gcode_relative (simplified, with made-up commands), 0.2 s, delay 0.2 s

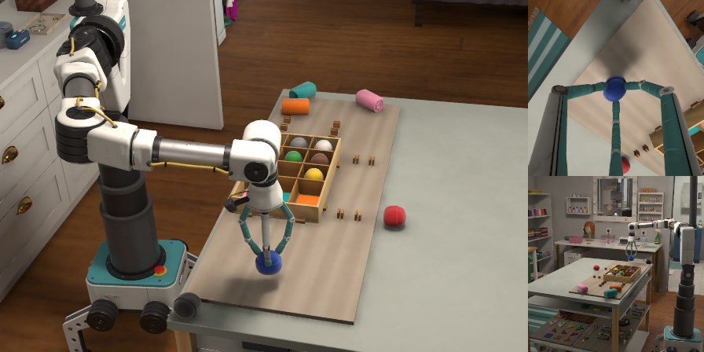R 507 -540 98, 1 1 -100, -10 100 1, 37, tips 0 -25 198, 21 12 199, -21 13 199. Base. Camera 668 -1788 1158, -11 82 -56, 99 10 -4

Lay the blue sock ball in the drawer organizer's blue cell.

G91 G1 X-4.6 Y45.4 Z2.6 A0.4 B0.1 C7.0 S21.9
